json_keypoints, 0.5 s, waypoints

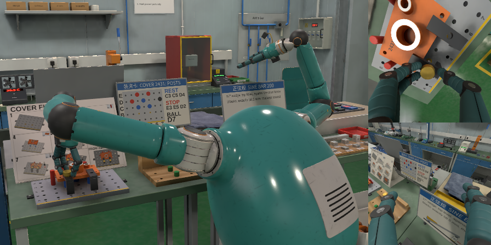R 405 -424 403, 88 21 -42, 28 -96 11, 126, tips 0 -75 146, 12 74 147, -12 74 147. L 548 349 88, 3 1 -100, -99 -15 -3, 32, tips 0 24 145, 12 -24 146, -12 -25 147. Base. Camera -642 956 547, 70 -67 -23, -70 -72 -1
{"right": {"points": [299.0, -448.9, 453.0, 385.0, -354.0, 395.4, 425.3, -493.6, 410.9], "thumb": [0.0, -74.9, 145.6], "index": [11.5, 73.6, 146.7], "middle": [-11.5, 73.6, 146.7]}, "left": {"points": [545.2, 348.4, 208.1, 523.0, 345.3, 87.4, 573.9, 353.1, 88.8], "thumb": [0.0, 24.2, 144.8], "index": [11.5, -23.7, 146.3], "middle": [-11.5, -25.2, 147.0]}, "base": [0.0, 0.0, 0.000]}

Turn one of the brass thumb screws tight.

{"right": {"points": [299.0, -449.1, 452.9, 385.0, -354.1, 395.3, 425.4, -493.7, 410.8]}, "left": {"points": [550.6, 344.3, 208.6, 544.7, 321.5, 87.9, 558.8, 373.4, 89.4], "thumb": [0.0, 26.0, 144.8], "index": [11.5, -23.9, 146.3], "middle": [-11.5, -24.9, 146.9]}, "base": [0.0, 0.2, 0.000]}
